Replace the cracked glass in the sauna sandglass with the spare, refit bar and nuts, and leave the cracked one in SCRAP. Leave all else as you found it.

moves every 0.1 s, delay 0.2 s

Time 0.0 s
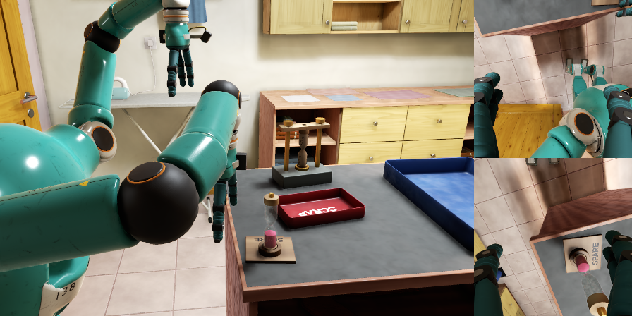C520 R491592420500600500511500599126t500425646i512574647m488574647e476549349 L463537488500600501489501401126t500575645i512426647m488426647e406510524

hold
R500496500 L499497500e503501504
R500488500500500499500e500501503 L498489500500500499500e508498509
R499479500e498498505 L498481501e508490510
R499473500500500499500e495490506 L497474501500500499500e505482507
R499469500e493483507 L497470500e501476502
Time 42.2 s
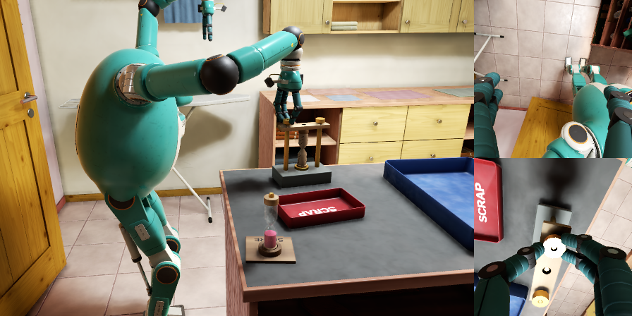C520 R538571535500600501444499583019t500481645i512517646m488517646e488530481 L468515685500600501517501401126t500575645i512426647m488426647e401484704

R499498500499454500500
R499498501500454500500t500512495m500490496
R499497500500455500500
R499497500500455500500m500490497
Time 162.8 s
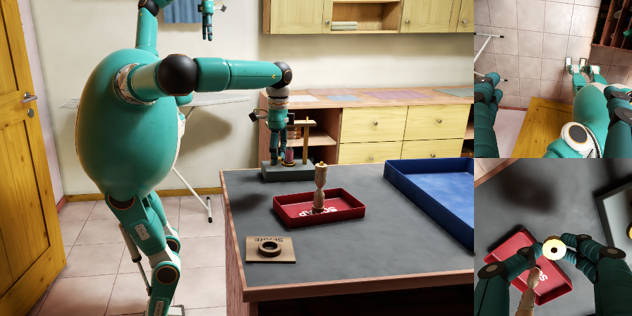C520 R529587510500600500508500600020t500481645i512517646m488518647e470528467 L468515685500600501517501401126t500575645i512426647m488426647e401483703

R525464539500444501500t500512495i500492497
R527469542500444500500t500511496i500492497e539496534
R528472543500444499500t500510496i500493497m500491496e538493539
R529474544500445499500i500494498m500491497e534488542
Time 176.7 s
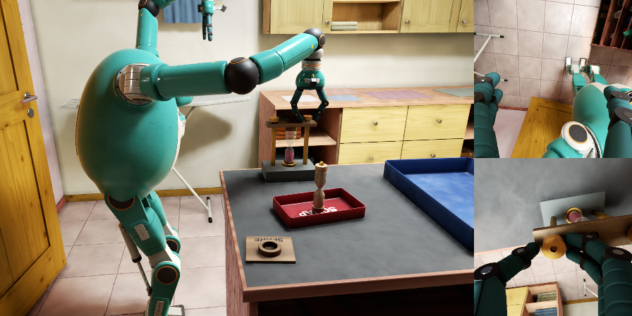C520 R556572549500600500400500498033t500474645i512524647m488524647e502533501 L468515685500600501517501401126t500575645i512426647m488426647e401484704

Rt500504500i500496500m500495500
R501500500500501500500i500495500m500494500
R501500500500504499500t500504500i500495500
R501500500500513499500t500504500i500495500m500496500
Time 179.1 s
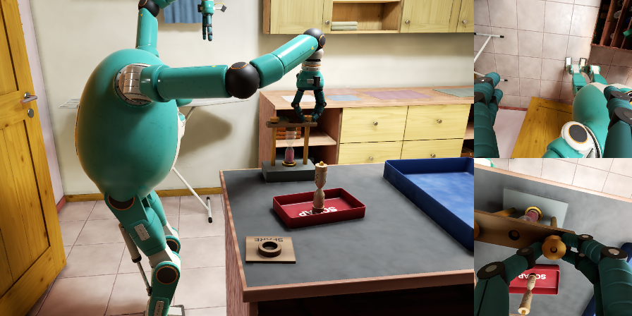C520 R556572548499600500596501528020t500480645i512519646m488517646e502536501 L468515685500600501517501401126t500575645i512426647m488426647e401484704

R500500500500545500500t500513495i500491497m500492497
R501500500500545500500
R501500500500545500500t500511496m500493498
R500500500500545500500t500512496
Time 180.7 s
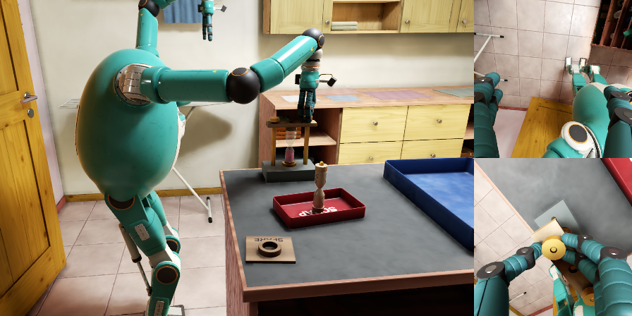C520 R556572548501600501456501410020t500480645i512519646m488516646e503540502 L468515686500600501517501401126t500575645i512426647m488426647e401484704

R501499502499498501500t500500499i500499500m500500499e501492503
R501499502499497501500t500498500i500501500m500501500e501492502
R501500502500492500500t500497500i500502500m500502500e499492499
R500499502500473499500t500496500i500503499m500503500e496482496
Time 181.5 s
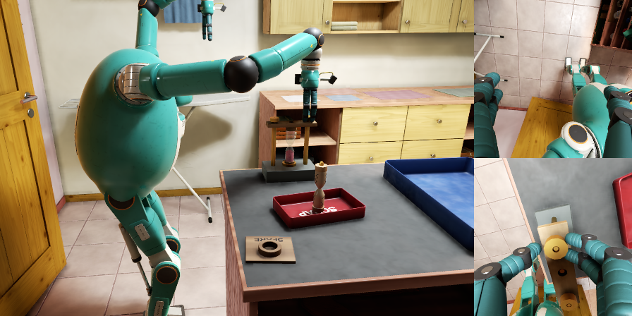C520 R556572549500600499515499401028t500476644i512523646m488521646e502532501 L468515686500600501517501401126t500575645i512426647m488426647e401484704

R500500500500441500500e499499498
R500500500500442500500
R500500500500442500500
R500500499500441500500
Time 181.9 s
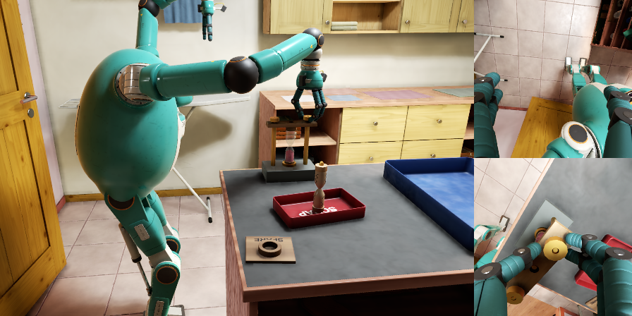C520 R556572549500600500584499446029t500476644i512523646m488521646e502532501 L468515685500600501517501401126t500575645i512426647m488426647e401484704

R500500499500442500500
R500500499500442500500e499499500
R500500499500442500500t500499501i500500501m500502500
R500500499500441500500i500501501
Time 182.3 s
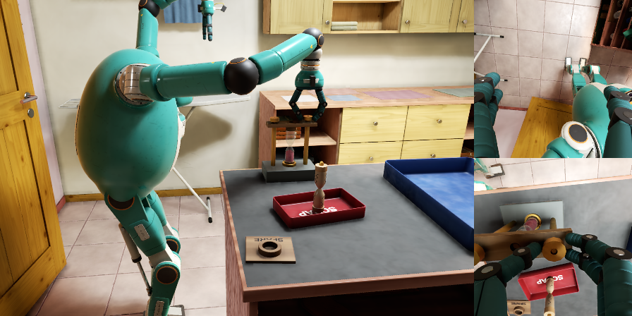C520 R556572549501600500598499518029t500476644i512523646m488522646e502533500 L468515686500600501517501401126t500575645i512426647m488426647e401484704

R500502499500441501500t500498501
R501500500500442500500m500501500
R501500500500443500500m500501500e501498501
R501500500499441500500
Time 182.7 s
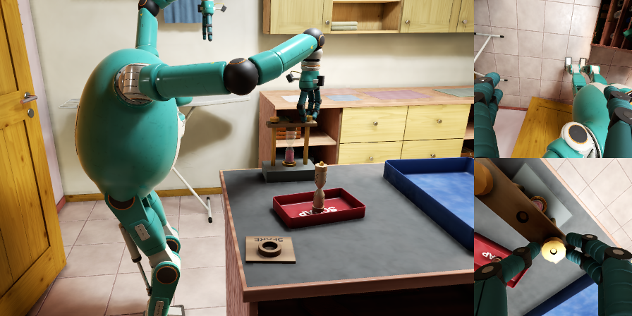C520 R556572548500600501542499591032t500475645i512524647m488524646e502534500 L468515685500600501517501401126t500575645i512426647m488426647e401484703

R501499500500442500500
R501499501500442500500e500498501
R501501500500442500500e498491499
R500500500500442500500
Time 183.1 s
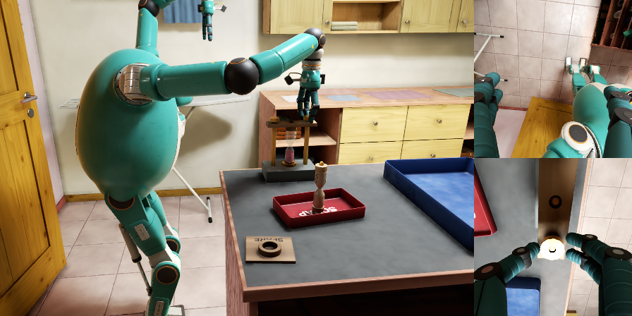C520 R556572548500600500458500591032t500475646i512524647m488524646e502533501 L468515685500600501517501401126t500575645i512426647m488426647e401484704

R500499501500442500500
R500500501500442500500
R501501501500441500500e500499500
R501501501500442500500
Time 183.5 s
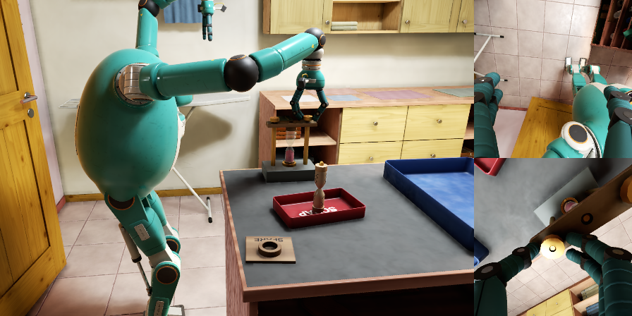C520 R556572549499600500408499538032t500475646i512524647m488524646e502531501 L468515685500600501517501401126t500575645i512426647m488426647e401484704

R500500501500447500500
R500499500500465500500
hold
R500500500
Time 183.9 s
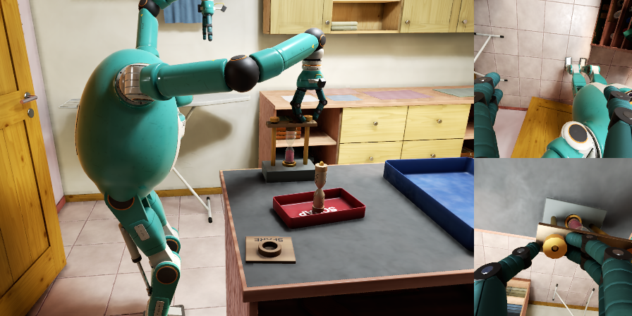C520 R556572549500600500408499461032t500475646i512524647m488524646e502532502 L468515686500600501517501401126t500575645i512426647m488426647e401484704

hold
Rt500504500i500496500m500496500
R500500500501501499500t500505500i500495500
R500500500501503499500t500505500i500495500m500496500
R500500499501513500500t500505500i500500499m500496500
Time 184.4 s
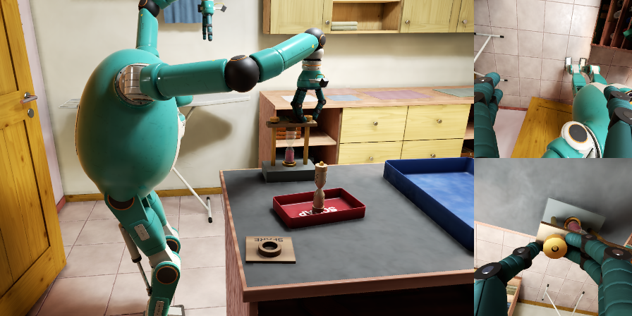C520 R556572549500600500410500457027t500477646i512522647m488522646e502532501 L468515686500600501517501401126t500575645i512426647m488426647e401484704

R500501500500524500500t500502499i500497499m500499500
R501501500500534500500t500508496i500492497m500495498
R500500500500541500500t500509496i500491498m500494498
R500500499500545500500t500509497i500491498m500494498
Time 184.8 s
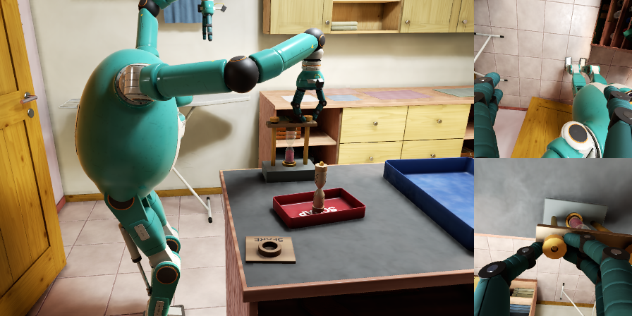C520 R557572549500600500402500480022t500481645i512521646m488519646e502532501 L468515685500600501517501401126t500575645i512426647m488426647e401484704

R500499499500545500500t500512496i500488497m500493498
R499499499500545500500t500513495i500488496m500493497
R499500499500545500500t500514495i500487496m500492498
R499500500500545500500
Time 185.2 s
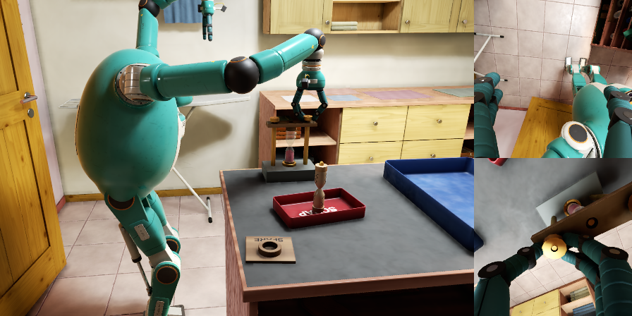C520 R557573548501600500410500543019t500482645i512520646m488517645e502533501 L468515686500600501517501401126t500575645i512426647m488426647e401484704

R499500500500545500500t500513495i500489496m500493498
R499500500500545500500t500514494i500488496
R499500500500545500500t500515494i500487496m500492497
R499500501500545500500t500516494m500491497
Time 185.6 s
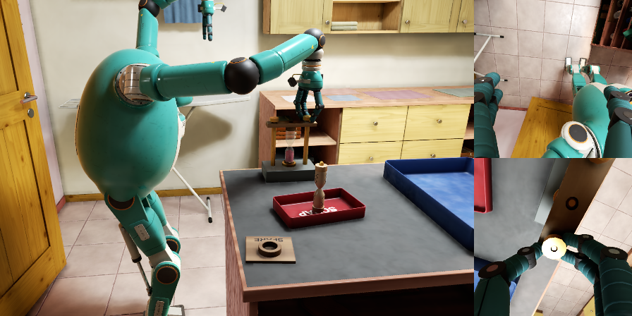C520 R557573548501600500456501590019t500481645i512519646m488516646e502533501 L468515685500600501517501401126t500575645i512426647m488426647e401484704

R499500501500545500500m500492497
R500500500500545500500
R500500500500545500500t500510497i500491498m500496499
R500500501500545500500t500509497
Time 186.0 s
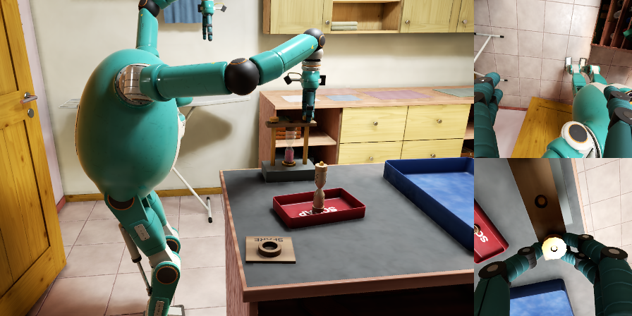C520 R556573548500600499521501598019t500482645i512520646m488516645e502534501 L468515685500600501517501401126t500575645i512426647m488426647e401484704

R500500501500545500500t500511496i500490497
R500500501501545500500t500512495m500495498
R500500500500545499500t500513495m500494498
R500500500500545500500t500512496m500495498
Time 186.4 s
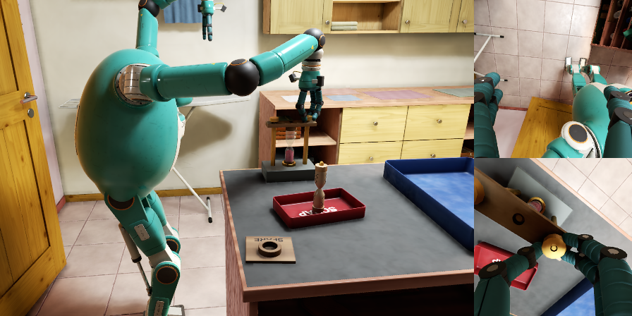C520 R556573548500600500581500558019t500481645i512519647m488516646e502534501 L468515685500600501517501401126t500575645i512426647m488426647e401484704

R500500500500545500500t500510496i500491497m500496498
R500500501500546500500t500509497i500492498m500497499
R500500501500546500500t500510496i500492497
R501501500500545500500t500512496i500490497m500495498
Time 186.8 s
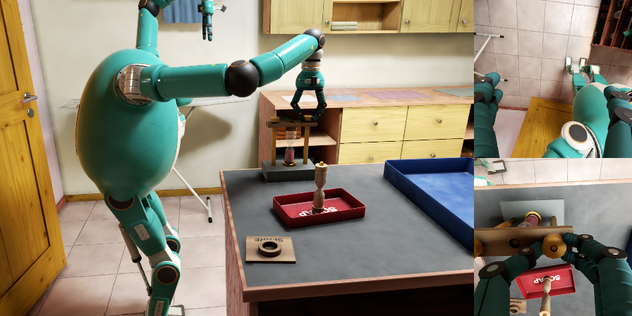C520 R556573548500600500600500504019t500481645i512519647m488516646e502535501 L468515685500600501517501401126t500575645i512426647m488426647e401484704

R501501500500545500500t500510496i500492497m500496498
R500501500500545500500t500511496i500491497m500495498
R500501500500545500500t500510496
R500500500500545500500t500509497i500492498m500497499
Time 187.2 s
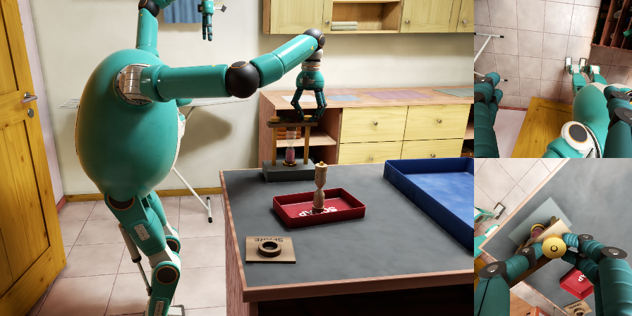C520 R556573549500600500576500435019t500481645i512520646m488517645e502536501 L468515686500600501517501401126t500575645i512426647m488426647e401484704

R500500500500545500500t500510497m500496499
R501500500500545500500t500511496i500491497m500495498
R501501499500545501500
R501501500500545500500
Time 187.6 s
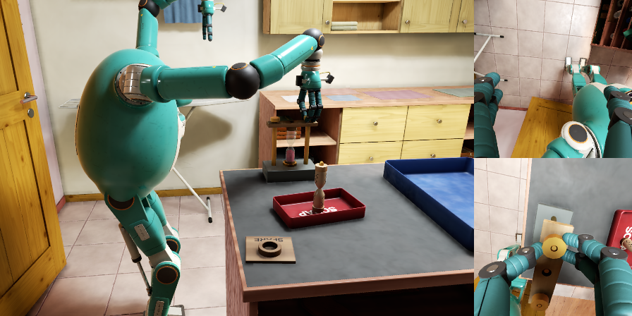C520 R556573549500600500528500404020t500481645i512520646m488517646e502537501 L468515686500600501517501401126t500575645i512426647m488426647e401484704

R500501500500545500500t500510497i500492498m500496499
R500500500500536500500t500511496i500491498
R500500500500517501500i500490497m500495498
Rt500513495i500489497m500493498
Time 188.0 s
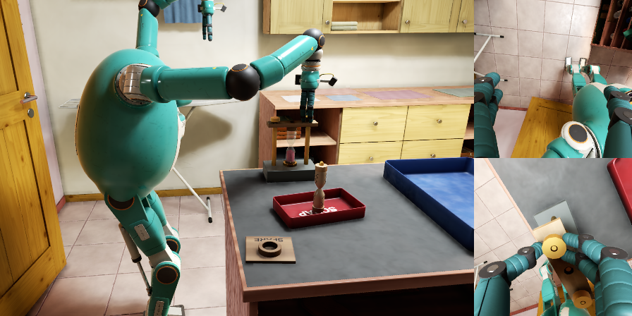C520 R556573549500600500464501407019t500481645i512520646m488517645e503537502 L468515686500600501517501401126t500575645i512426647m488426647e401484704

R500501500500500500500
hold
Rt500506498i500494499m500497499
R502500499500499500500t500499500i500499500m500501500e498494499
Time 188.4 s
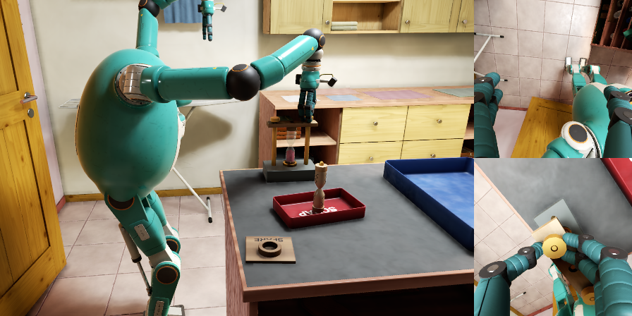C520 R556573549500600500456500410019t500482645i512520646m488516646e503538502 L468515685500600501517501401126t500575645i512426647m488426647e401484704

R502500499500497500500t500498500i500501500m500502500e498492499
R502500500500496499500t500497500i500503500m500503500e498493498
R501500501501483500500t500497500i500504500m500504500e498489497
R500500500501461500500t500497500m500504500
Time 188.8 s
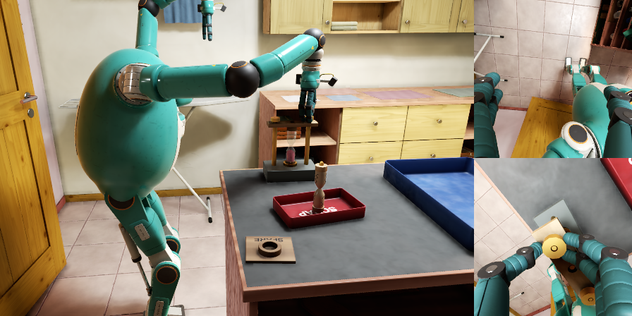C520 R557573549500600500458500409023t500480645i512521647m488518646e502536502 L468515686500600501516501401126t500575645i512426647m488426647e401484704

R500500499500446500500i500503500e498495498
R500500500500441500500t500498500i500501500
R499499500500439500500
R499501500500439500500i500499500m500502500
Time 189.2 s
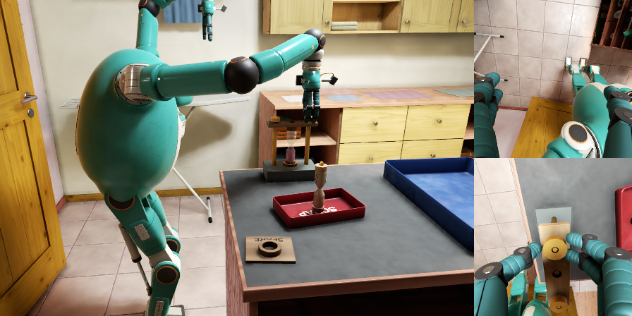C520 R557572549500600500527500404030t500476645i512525647m488522646e502532501 L468515685500600501517501401126t500575645i512426647m488426647e401484704

R500500500500439500500t500499500
R500500500500439500500m500501501e499499499
R499500499500440500500
R499500499500439500500
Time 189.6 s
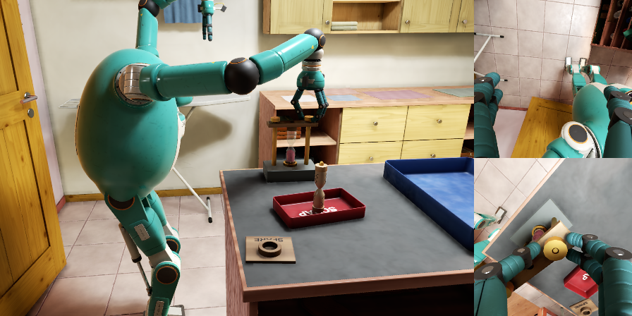C520 R556573549500600500587500451032t500475645i512525647m488523646e502533501 L468515685500600501517501401126t500575645i512426647m488426647e401484704

R500501499500439500500m500501500
R501501499500439500500
R501500499500439500500m500501500e500498501
R500500500500439500500
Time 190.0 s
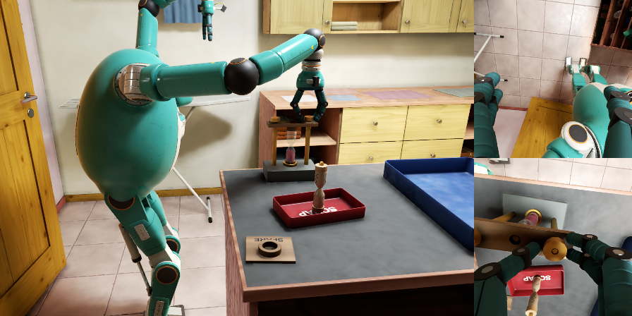C520 R556573548500600500592500538032t500475645i512524647m488524647e502533501 L468515685500600501517501401126t500575645i512426647m488426647e401484704

R500500500500439500500
R501501500499439500500
R501500499499440500500
R501500500500439500500e500498500
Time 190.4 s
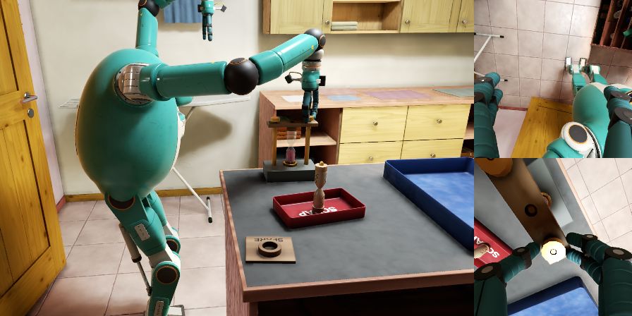C520 R557573548500600500517500598032t500475645i512524647m488524647e502534501 L468515685500600501517501401126t500575645i512426647m488426647e401484703

R501500500500439500500
R501500500500440500500
R500500499500440500500
R500500499500438500500i500495499
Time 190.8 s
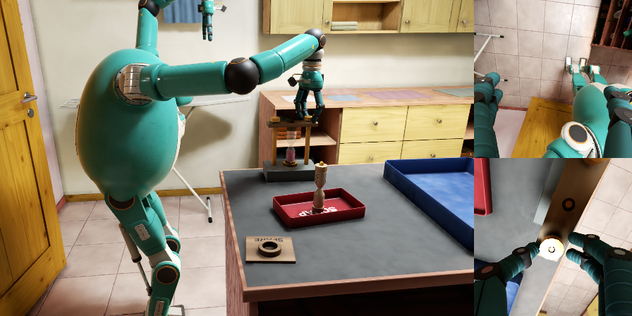C520 R557572548500600500443500582034t500475645i512528648m488524647e502533501 L468515686500600501517501401126t500575645i512426647m488426647e401484704

R500500499499438500500i500495499e500498500
R500500501499439500500i500495499
R500500501500452500500i500496499
R500500499500476500500i500496499
